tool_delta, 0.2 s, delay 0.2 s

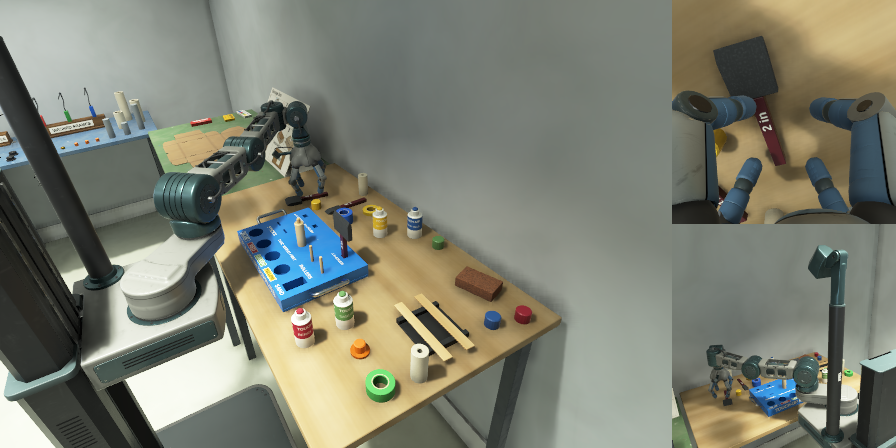R -143 634 1275, 5 100 2, 68 -5 73, 80, tips 0 -51 158, 48 0 158, 0 48 158, -48 0 158. Base. Camera 676, -4 53 85, 100 8 0

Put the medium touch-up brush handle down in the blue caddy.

R514510490483494541510t500496500i506500500m500507500r494500500 B500500500
